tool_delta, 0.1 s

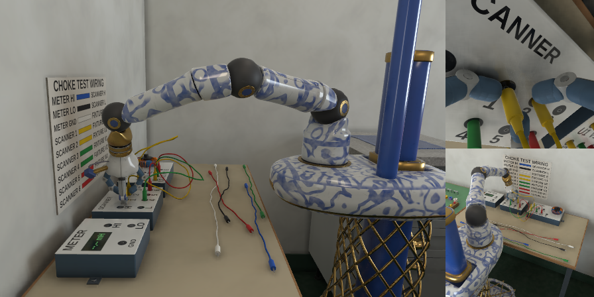R -272 346 925, -4 94 33, -20 -33 92, 28, tips 0 -25 133, 18 10 132, -17 10 133. Base. Camera 1210, 1 21 98, 100 -3 0

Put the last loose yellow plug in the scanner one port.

R500497503500500500503t500496502i500500500m500499500 B500500500
